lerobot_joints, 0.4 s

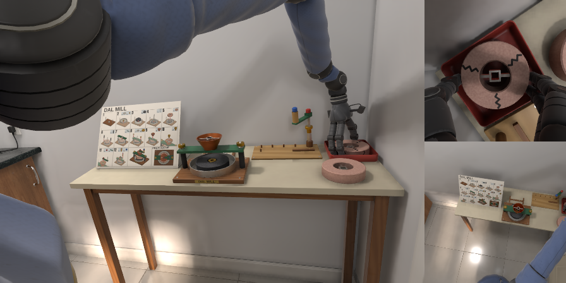R joints -36 112 -36 57 -38 44 -19, 303 -1166 32, -18 -4 -98, -14 99 -2, 132, tips 0 -78 177, 15 77 178, -15 76 178. Torso joints 676. Base. Camera -239 -252 428, 83 -46 -32, -52 -85 -12
{"j1.pos": -36.1, "j2.pos": 111.5, "j3.pos": -35.8, "j4.pos": 57.3, "j5.pos": -38.3, "j6.pos": 44.3, "j7.pos": -18.8, "grip.pos": 86, "thumb_x.pos": 0.0, "thumb_y.pos": -77.7, "thumb_z.pos": 176.8, "index_x.pos": 15.2, "index_y.pos": 76.9, "index_z.pos": 178.1, "middle_x.pos": -15.2, "middle_y.pos": 76.0, "middle_z.pos": 178.4, "t1.pos": 675.5, "forward.pos": 0.0, "left.pos": 0.0, "turn_left.pos": 0.0}

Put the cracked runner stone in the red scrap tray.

{"j1.pos": -27.4, "j2.pos": 114.7, "j3.pos": -42.1, "j4.pos": 60.5, "j5.pos": -40.5, "j6.pos": 44.9, "j7.pos": -19.1, "grip.pos": 88, "thumb_x.pos": 0.0, "thumb_y.pos": -79.0, "thumb_z.pos": 176.7, "index_x.pos": 15.2, "index_y.pos": 76.7, "index_z.pos": 178.1, "middle_x.pos": -15.2, "middle_y.pos": 75.7, "middle_z.pos": 178.3, "t1.pos": 675.6, "forward.pos": 0.0, "left.pos": 0.0, "turn_left.pos": 0.0}
